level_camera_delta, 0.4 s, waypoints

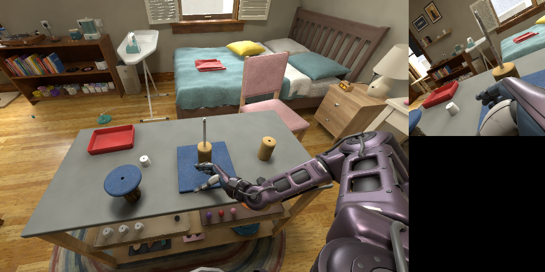R -27 483 297, -94 35 0, 0 1 100, 79, tips 13 -7 104, 18 85 106, 3 85 105, -11 86 103, -23 82 89. Base. Camera 1395, 0 70 72, 100 1 0

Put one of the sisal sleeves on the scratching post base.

R644481518499530495501t500500500i500500500m500500500r500500500l499502499 B500500500
